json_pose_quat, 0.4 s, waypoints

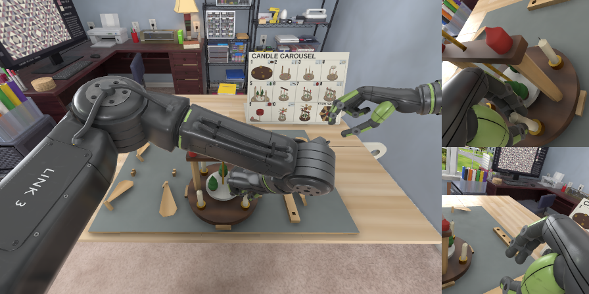R 472 -283 239, -2 55 -83, 72 59 37, 24, tips 15 27 124, 24 66 125, 6 66 125, -10 40 66, -21 39 60. L 382 -68 94, 2 1 -100, -71 -71 -2, 5, tips 15 -37 124, 24 -57 125, 6 -57 125, -10 -43 56, -22 -42 51. Base. Head 0 42. Camera 106 -4 500, 74 0 -67, 0 -100 0
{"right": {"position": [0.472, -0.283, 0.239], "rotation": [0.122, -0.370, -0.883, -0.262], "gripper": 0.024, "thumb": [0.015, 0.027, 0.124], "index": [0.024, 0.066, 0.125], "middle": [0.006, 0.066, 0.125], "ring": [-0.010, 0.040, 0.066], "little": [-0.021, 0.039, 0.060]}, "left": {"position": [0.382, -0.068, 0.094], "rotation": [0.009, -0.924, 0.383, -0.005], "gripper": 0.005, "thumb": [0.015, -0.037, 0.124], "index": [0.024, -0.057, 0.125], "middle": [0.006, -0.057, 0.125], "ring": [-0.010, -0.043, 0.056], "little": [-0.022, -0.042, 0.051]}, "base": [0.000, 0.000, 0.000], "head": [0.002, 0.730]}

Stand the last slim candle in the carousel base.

{"right": {"thumb": [0.014, 0.027, 0.124], "index": [0.024, 0.067, 0.125], "ring": [-0.010, 0.040, 0.065], "little": [-0.021, 0.040, 0.059]}, "left": {"position": [0.382, -0.069, 0.090], "gripper": 0.000, "thumb": [0.016, -0.047, 0.121], "index": [0.023, -0.052, 0.123], "middle": [0.006, -0.051, 0.122], "little": [-0.021, -0.041, 0.051]}}
